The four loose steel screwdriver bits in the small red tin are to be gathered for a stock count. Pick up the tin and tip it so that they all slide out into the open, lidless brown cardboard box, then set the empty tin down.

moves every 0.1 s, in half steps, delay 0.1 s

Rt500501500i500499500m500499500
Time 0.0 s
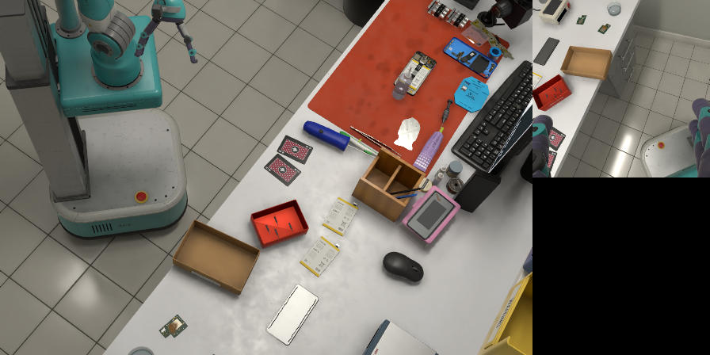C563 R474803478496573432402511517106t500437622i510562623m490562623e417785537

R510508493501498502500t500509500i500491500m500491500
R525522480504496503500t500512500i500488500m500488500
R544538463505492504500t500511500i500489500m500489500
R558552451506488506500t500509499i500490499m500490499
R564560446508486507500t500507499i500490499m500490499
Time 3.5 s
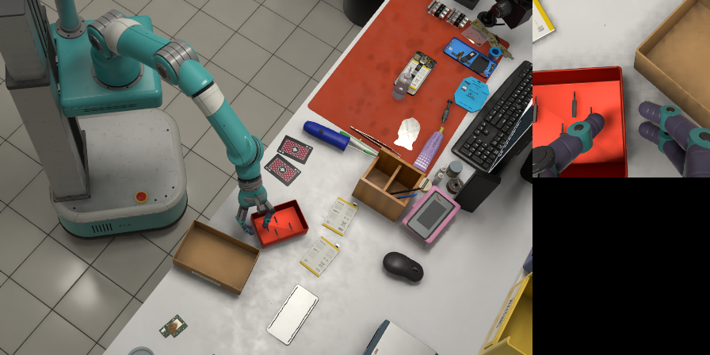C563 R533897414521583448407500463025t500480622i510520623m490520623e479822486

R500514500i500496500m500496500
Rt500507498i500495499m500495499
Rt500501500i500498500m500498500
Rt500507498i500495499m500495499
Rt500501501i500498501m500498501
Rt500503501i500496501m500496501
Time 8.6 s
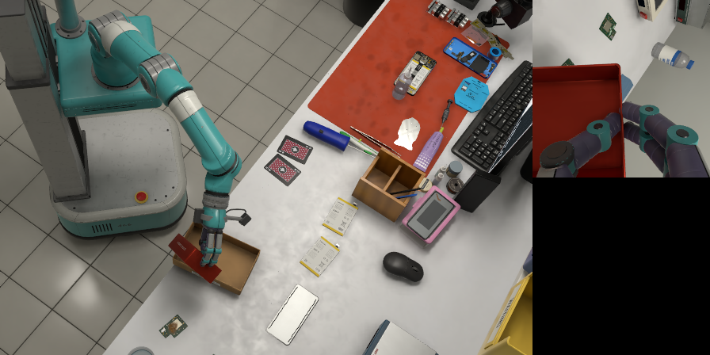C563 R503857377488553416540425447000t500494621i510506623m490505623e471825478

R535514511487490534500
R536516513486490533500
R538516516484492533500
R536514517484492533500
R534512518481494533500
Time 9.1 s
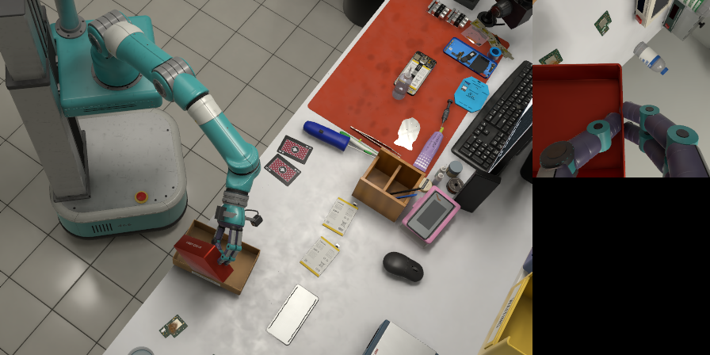C563 R512861380481536409566436461000t500494621i510506623m490505623e479831480

R534514521481496533500t500523485i500479488
R532516522478496532500
R530516523477496530500
R528516523477496530500
R528514523477496528500
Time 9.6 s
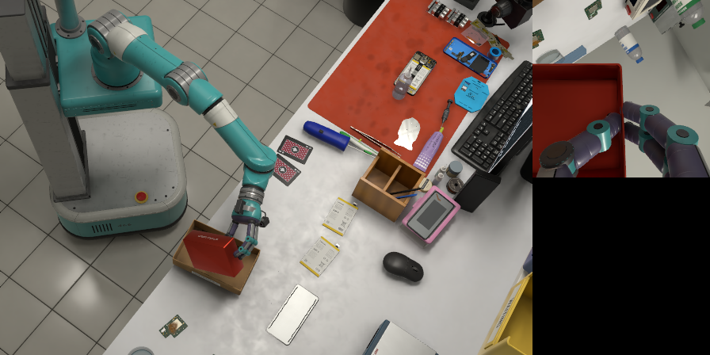C563 R520864386478512403583451475000t500494621i510506623m490505623e486840483

R524510524477496526500
R520506521480496522500
R516504517483498518500
R513504511486498516500
R509502509489498513500
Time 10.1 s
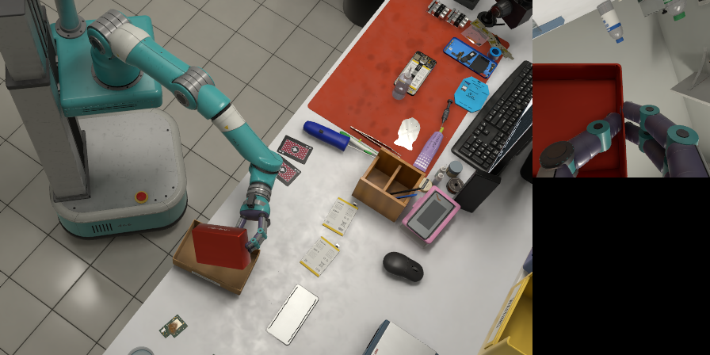C563 R525866390481492402592464485000t500494621i510506623m490505623e489847485

R506500508492500506500
R503500505495500503500
hold
hold
R500498500
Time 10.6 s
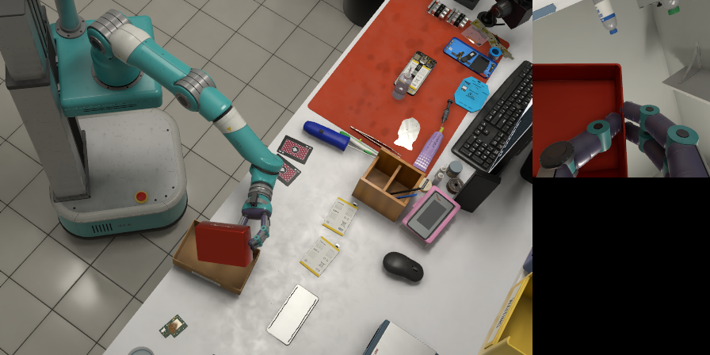C563 R526866391482487403593466487000t500494621i510506623m490505623e489848485

R500498500502500499500
R499496503503502494500
R497492504508504485500
R497486506512506476500
R496482509514506467500
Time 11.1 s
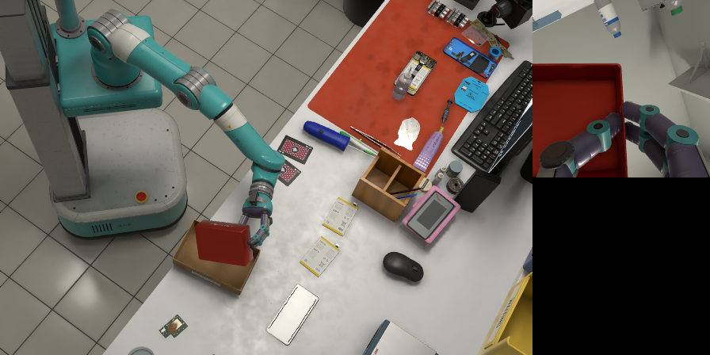C563 R526864392478494403589458483000t500494621i510506623m490505623e490846486

R497480511515506465500
R497480511515508465500
R497482511516508467500
R495482512516508467500
R495482512515508465500
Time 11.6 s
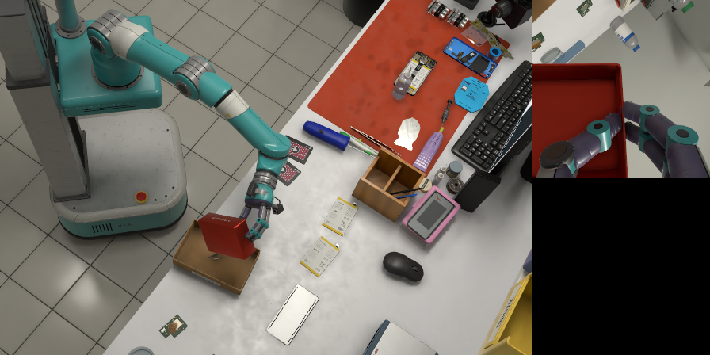C563 R525860395473515405570436470000t500494621i510506623m490505623e489837488

R495482512515508465500
R496484509513508466500
R494486510513508466500
R495486512515508465500
R495486512515510465500
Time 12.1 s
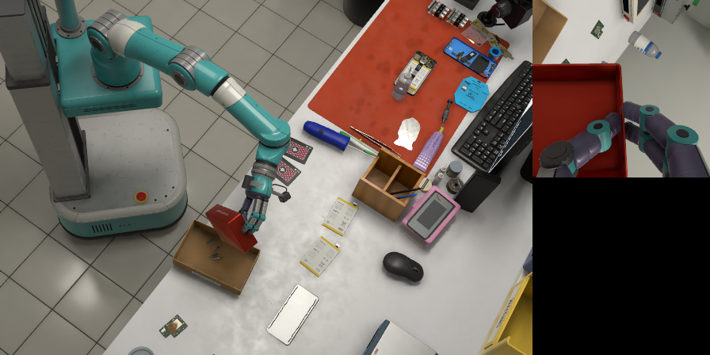C563 R523856398475536410544422456000t500494621i510506623m490505623e486829490

R497488511513510466500
R497490511513510466500
R497490511513510466500
R497490511513512466500
R499492512513512466500
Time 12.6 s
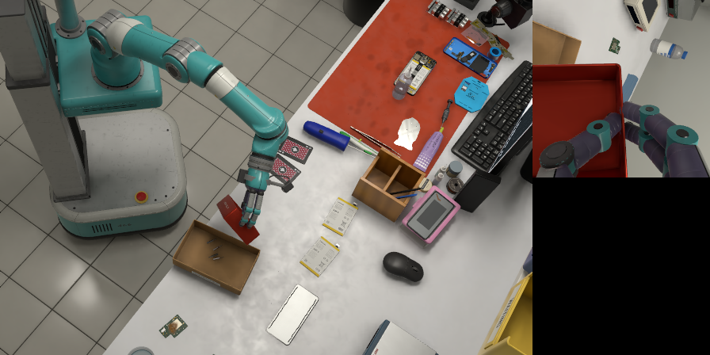C563 R523854401481553418514418444000t500494621i510506623m490505623e483823490

R499496512513512466500
R499500512513514466500
R501504511513514466500
R503508510512514467500
R503512510512516467500
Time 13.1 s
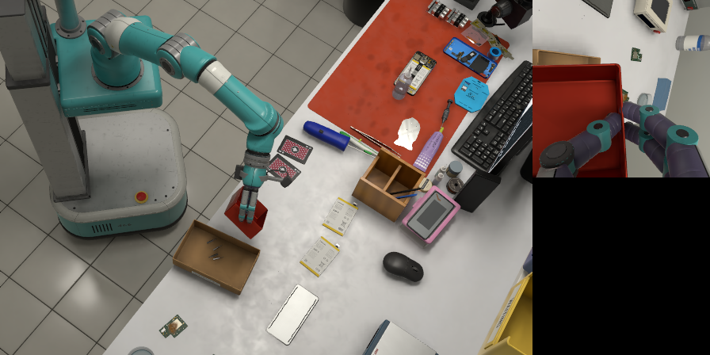C563 R523855404490567426482426435000t500494621i510506623m490505623e480819490

R506516511513518468500
R506518511513518468500
R506520511513518468500
R506522511512518467500
R508526511513518468500
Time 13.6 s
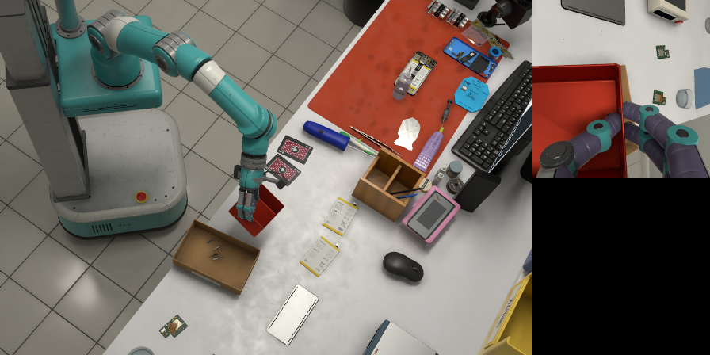C563 R525860407500576435451443434000t500494621i510506623m490505623e477817489

R510526510513520468500
R510526510513520468500
R510528510511520469500
R510530510511522469500
R513534511512522471500
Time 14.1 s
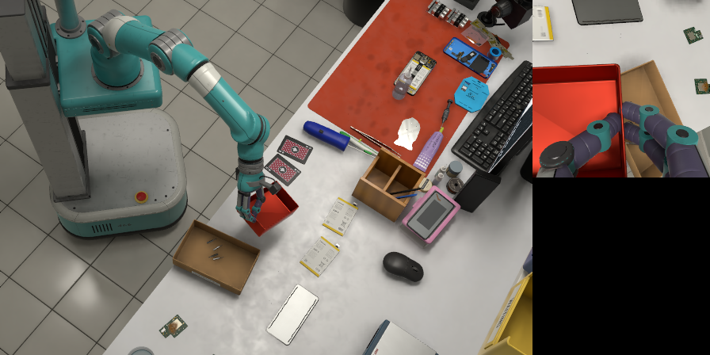C563 R528868410511581442426467441000t500494621i510505623m490505623e476815489

R513540511512524471500
R514548513512524471500
R514566513510524472500
R514580513511524474500
R512580510508520480500
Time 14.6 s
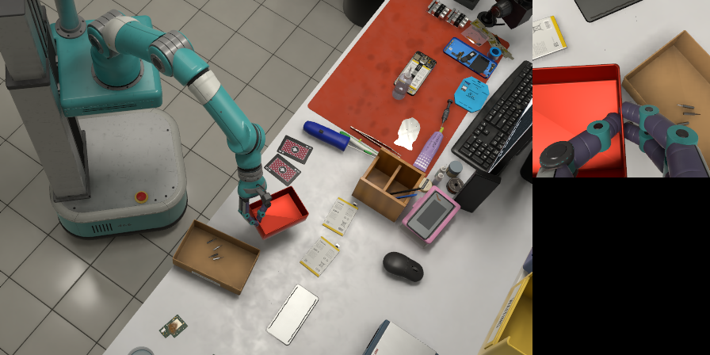C563 R532883413519583447410493457000t500494621i510505623m490505623e476817488

R508570507507514487500
R505556504503508494500
R502544504503504496500
R501530502
R500520500
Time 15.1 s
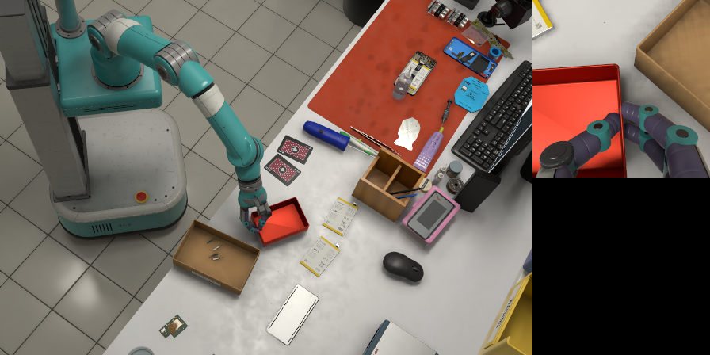C563 R533897414521583448407501464000t500494621i510505623m490505623e479823486

Rt500522486i500479488
R499510498
hold
hold
Rt500512494i500489495m500489495
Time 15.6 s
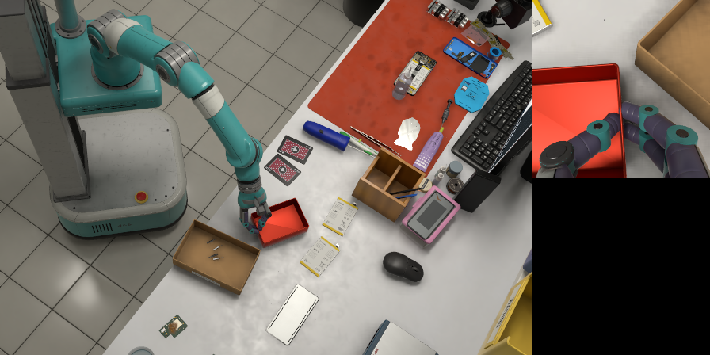C563 R533897414521583448407501464000t500494621i510505623m490505623e479823486

Rt500501500i500499500m500499500
Rt500499500i500501500m500501500
Rt500498500i500503500m500503500
R499506498498498501500t500497500i500504500m500504500
R500500500t500492500i500509500m500509500
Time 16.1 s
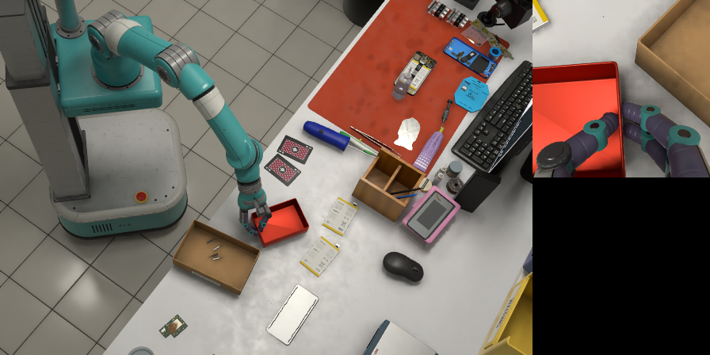C563 R533898414521583448407500463003t500491622i510507623m490508623e479823485

R500498500500500500500t500489500i500510500m500509500
Rt500493500i500508500
R500500500
hold
R500492500t500493500i500508500m500508500
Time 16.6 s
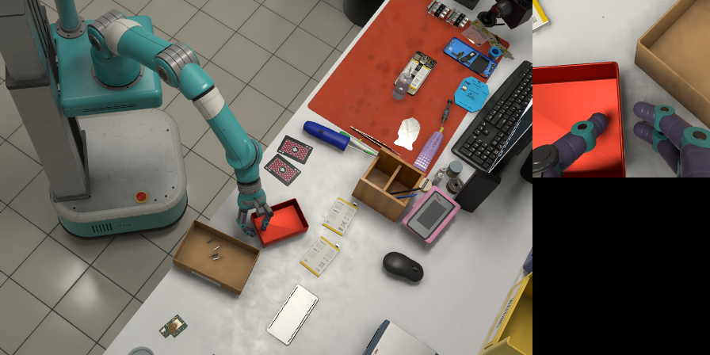C563 R533898414521583448407500463020t500482622i510517623m490517623e479823485

R498476501m500508500
R498454505497502499500t500492500i500508500m500508500
R496434514t500487500i500513500m500513500
R493422522m500512500
R488420529t500491500i500509500m500509500
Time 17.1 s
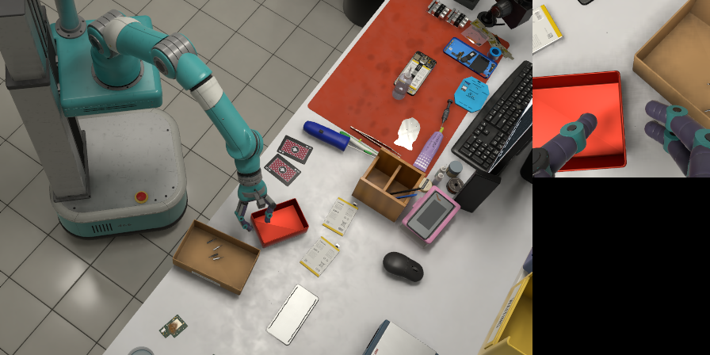C563 R532885416521582447407500464047t500469622i510530623m490530623e476815489

R487432534
R487448534503498501500
R491468525
R495486512
hold
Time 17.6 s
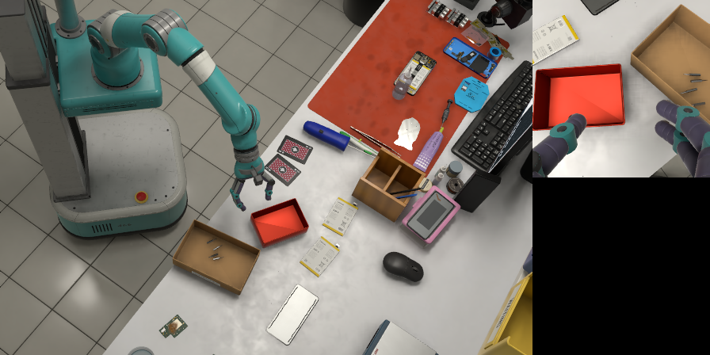C563 R529873423521583448407501463055t500465622i510534623m490534623e472806496

hold
hold
hold
hold
hold
